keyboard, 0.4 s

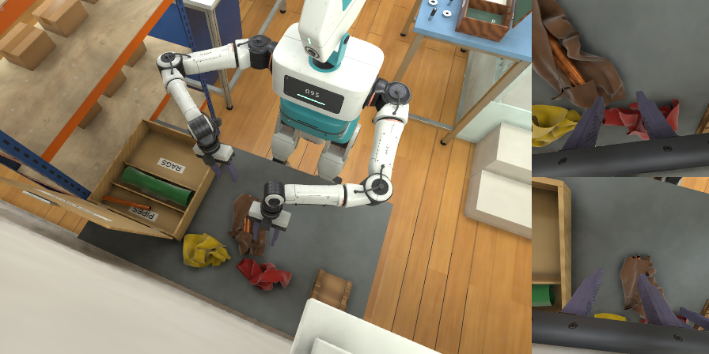R -161 1039 468, 19 97 -18, 90 -24 -37, 60. L -26 1108 251, -13 94 -31, 94 2 -33, 55. Base. Camera 1983, -2 91 41, 100 2 0

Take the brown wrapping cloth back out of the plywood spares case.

L> a3 f1 s2 q1
